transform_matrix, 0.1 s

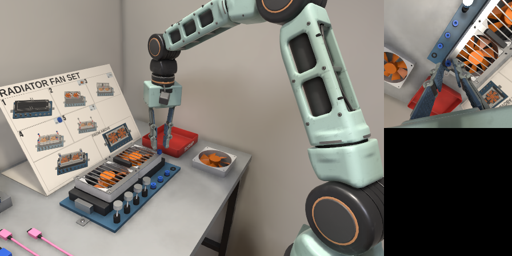R 545 -123 110, 0 0 -100, 50 87 0, 25. Base. Camera 54 441 505, 51 -75 -42, -80 -59 9
matrix: -0.869 0.495 -0.002 0.545 0.495 0.869 -0.001 -0.123 0.001 -0.002 -1.000 0.110; gripper: 0.025
base: 0.000 0.000 0.000

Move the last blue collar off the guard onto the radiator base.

matrix: -0.868 0.496 0.003 0.547 0.496 0.868 -0.001 -0.124 -0.004 0.001 -1.000 0.105
